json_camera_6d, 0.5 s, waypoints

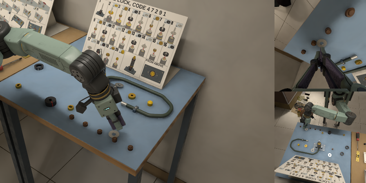R -61 106 889, 29 69 66, -26 -61 75, 0. Base. Camera 679, 8 -79 -61
{"arm": {"position": [-0.061, 0.106, 0.889], "rotation": [-0.922, 0.386, -0.007, -0.261, -0.609, 0.749], "gripper": 0.000}, "base": [0.000, 0.000, 0.000]}

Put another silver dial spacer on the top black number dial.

{"arm": {"position": [-0.061, 0.124, 0.902], "rotation": [-0.944, 0.324, -0.056, -0.253, -0.606, 0.754], "gripper": 0.000}, "base": [0.000, 0.000, 0.000]}
